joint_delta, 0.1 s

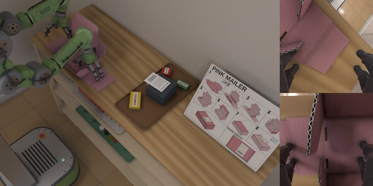R joints -11 -6 45 57 141 117 62, 498 -116 875, 1 0 -100, 1 100 0, 126, tips 18 -74 146, 18 74 147, -18 74 147, -18 -74 147. L joints -3 15 31 50 116 146 71, 512 199 910, -26 11 -96, -58 78 25, 119, tips 18 68 147, 18 -67 147, -18 -66 147, -18 68 147. Torso joints 820. Base. Camera -73 -1092 2110, 42 43 -80, 71 -70 0

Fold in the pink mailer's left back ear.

R500505487495508484508491t499506502i500497501m500497502r500505501 L472430530571516482472492t500496500i500504500m500503500r500497500 B500500500
